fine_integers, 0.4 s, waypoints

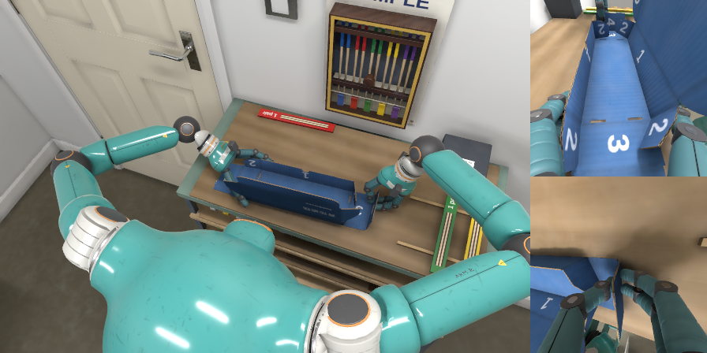R 454 -202 888, -9 33 -94, 4 -94 -34, 1, tips 0 -8 146, 12 10 146, -12 9 147. L 405 118 890, -4 -82 -57, -100 5 0, 126, tips 0 77 145, 12 -66 146, -12 -66 147. Base. Camera -128 -234 1855, 48 29 -83, 39 -92 -9
45386,-20172,88807,-27967,-767,1168,107,0,-844,14578,1152,1010,14640,-1151,936,14687,40502,11769,88957,15993,-16732,8308,12610,0,7736,14477,1152,-6625,14646,-1152,-6605,14698,0,0,0

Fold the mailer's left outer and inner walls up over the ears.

45395,-20190,88810,-27965,-763,1165,16,0,268,14013,1151,42,14276,-1151,-61,14253,40502,11746,88952,15995,-16726,8300,12519,0,7654,14581,1152,-6526,14707,-1151,-6590,14699,11,-1,0
